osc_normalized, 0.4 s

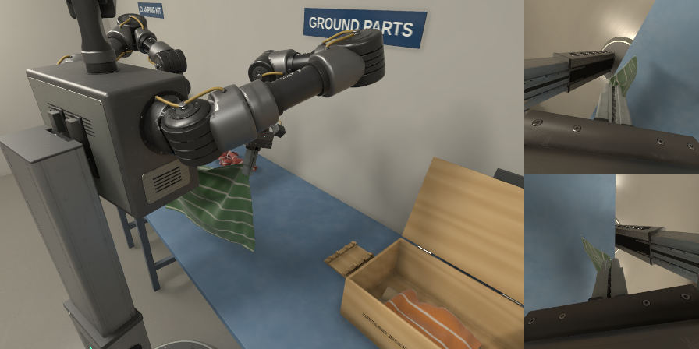R 294 -189 368, -41 0 -91, -91 0 41, 2. L 293 187 341, -41 0 -91, 91 0 -41, 2. Base. Camera -294 -711 803, 68 54 -49, 62 -79 -1

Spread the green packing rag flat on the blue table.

[0.001, 0.000, -0.204, 0.000, 0.000, 0.000, 1.00, 0.001, 0.000, -0.204, 0.000, 0.000, 0.000, 1.00, 0.000, 0.000, 0.000]
